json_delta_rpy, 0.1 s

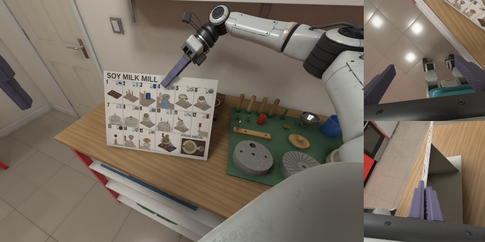R 575 -225 243, 12 72 -68, 67 -57 -49, 3. L 416 144 373, 0 0 -100, 0 -100 0, 128. Base. Head -30 43. Camera 141 -42 496, 63 -37 -68, -50 -87 0

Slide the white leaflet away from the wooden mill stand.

{"right": {"position": {"x": -0.9, "y": 0.5, "z": 1.5}, "grip": 0.00}}
